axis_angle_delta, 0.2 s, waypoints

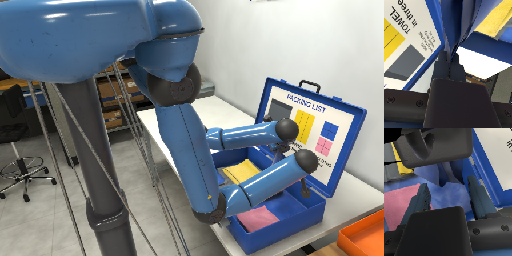R 541 -90 238, 36 63 -69, 93 -23 28, 60. L 559 17 293, 36 63 -69, -93 24 -28, 6. Base. Camera -83 -733 850, 32 84 -43, 92 -38 -7

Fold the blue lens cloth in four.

right position: -0.1 0.2 -0.1; gripper: 7.4
left gripper: 0.5
base: 0.0 0.0 0.0
